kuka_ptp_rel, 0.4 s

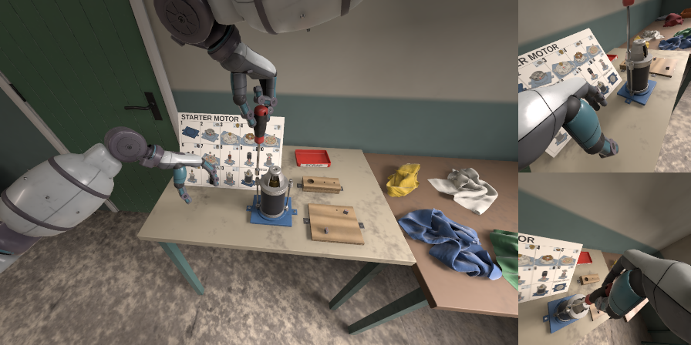R joints 147 11 -108 100 95 -105 121, 649 48 381, -12 -14 -98, 70 -71 2, 11, tips 25 37 153, 24 82 154, 9 55 79. L joints 49 56 -23 115 80 -70 5, 618 245 125, -18 -25 -95, -81 58 0, 84, tips 22 -6 153, 34 -110 155, 9 -110 154. Torso joints 466. Base. Camera 206 8 611, 72 7 -69, 9 -100 0

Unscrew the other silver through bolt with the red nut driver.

R: PTP_REL {A1 -0.76, A2 -5.41, A3 -6.05, A4 -15.33, A5 25.47, A6 -7.57, A7 33.63}
R: GRIP(0.3)
L: PTP_REL {A1 0.09, A2 -0.07, A3 -0.07, A4 -0.01, A5 -0.08, A6 -0.07, A7 0.07}
L: GRIP(84.5)
